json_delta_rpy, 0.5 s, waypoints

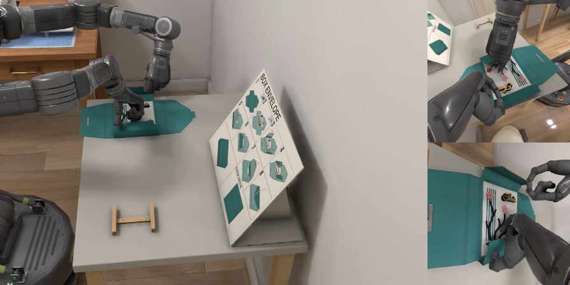R 506 34 14, 6 -44 -90, 52 78 -35, 30, tips 16 14 108, 16 74 108, 6 44 74, -10 40 66, -21 39 59. L 552 192 47, -39 10 -91, -13 98 17, 0, tips 17 -34 107, 20 -47 106, 7 -45 63, -10 -43 56, -22 -42 51. Base. Camera 704 -1261 1042, 5 76 -64, 100 -3 4

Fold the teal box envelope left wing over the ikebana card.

{"right": {"position": {"x": -0.8, "y": -2.3, "z": -5.1}, "rotation": {"roll": -0.9, "pitch": 0.6, "yaw": -0.1}, "thumb": {"thumb_x": 0.0, "thumb_y": 1.0, "thumb_z": 1.0}, "index": {"index_x": 0.0, "index_y": 2.0, "index_z": 0.9}, "middle": {"middle_x": 0.0, "middle_y": 0.0, "middle_z": 0.1}, "ring": {"ring_x": -0.1, "ring_y": -0.1, "ring_z": -0.1}, "little": {"little_x": 0.3, "little_y": 0.0, "little_z": 0.1}}, "left": {"position": {"x": -0.7, "y": 2.4, "z": 1.5}, "rotation": {"roll": -6.5, "pitch": -0.7, "yaw": 0.0}, "thumb": {"thumb_x": 1.9, "thumb_y": -12.5, "thumb_z": -8.7}, "index": {"index_x": 3.0, "index_y": 13.9, "index_z": -10.8}, "middle": {"middle_x": 0.0, "middle_y": 0.0, "middle_z": -0.1}, "ring": {"ring_x": -0.1, "ring_y": -0.3, "ring_z": -0.3}, "little": {"little_x": 0.4, "little_y": 0.0, "little_z": 0.0}}}
